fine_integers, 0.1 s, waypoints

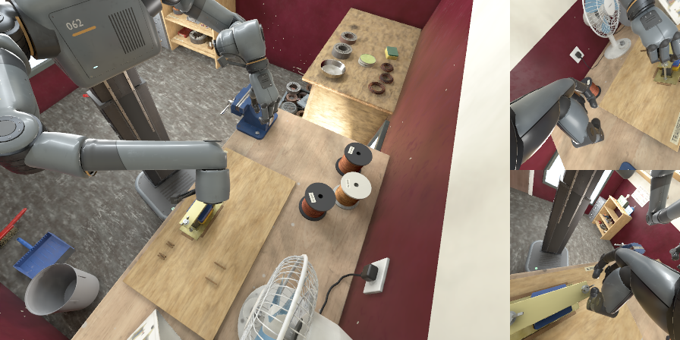R 534 -41 134, 0 0 -100, -83 56 0, 7, tips 17 30 107, 25 63 109, 6 44 75, -13 40 67. L 506 207 231, 0 0 -100, -97 26 0, 9, tips 17 -28 108, 26 -65 109, 6 -43 74, -13 -40 67. Camera 840 -206 790, -32 40 -86, 72 69 5
53381,-4114,13358,14731,-27740,-61,726,1721,2974,10722,2544,6335,10898,560,4366,7462,-1312,4033,6657,50611,20691,23055,19091,-24946,-21,935,1737,-2818,10798,2558,-6476,10893,560,-4330,7426,-1308,-3999,6676

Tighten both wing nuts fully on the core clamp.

53397,-4101,13364,14698,-27760,-32,754,1807,2929,10732,2503,6298,10905,560,4367,7472,-1315,4034,6618,50624,20731,23030,19140,-24920,28,1011,1731,-2829,10801,2495,-6406,10890,560,-4331,7437,-1336,-3996,6524
